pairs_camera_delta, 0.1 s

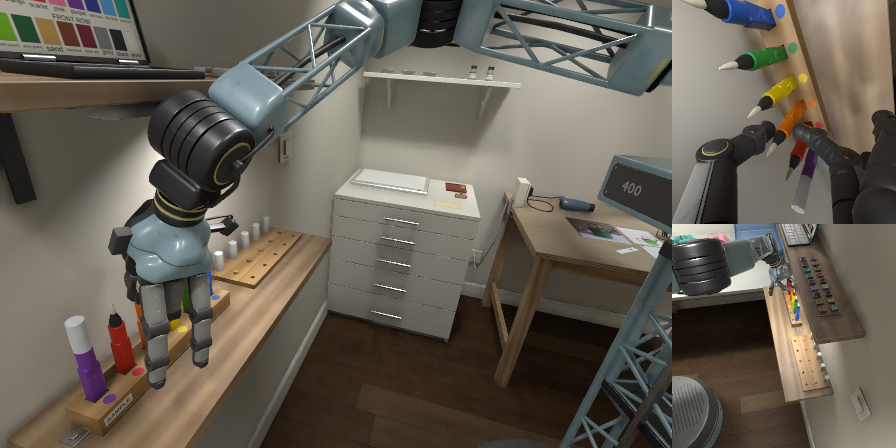R -280 114 500, -50 73 47, 62 68 -40, 22, tips 0 -24 176, 30 116 164, 0 22 178, -30 118 162. Base. Camera 443, 7 -91 -41

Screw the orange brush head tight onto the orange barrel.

position x=+0 y=+0 z=+0 rotation rx=+11.3 ry=-16.4 rz=-10.4 grip=+3 thumb thumb_x=+0 thumb_y=-2 thumb_z=+0 index index_x=+0 index_y=+0 index_z=+0 middle middle_x=+0 middle_y=+0 middle_z=+0 ring ring_x=+0 ring_y=+0 ring_z=+0 | base forward=+0 left=+0 turn_left=+0.0
